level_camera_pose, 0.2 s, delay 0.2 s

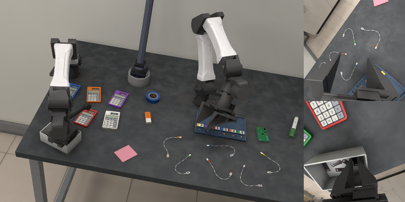R -202 1229 1144, 2 100 4, 87 0 -49, 14. L 295 1125 1165, -33 81 -49, -33 39 86, 75. Camera 1245, 6 66 75, 100 -9 0
R449807536502600504587500451014 L574781541467581451467539586075

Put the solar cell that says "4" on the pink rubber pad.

R450807537503600505587500451003
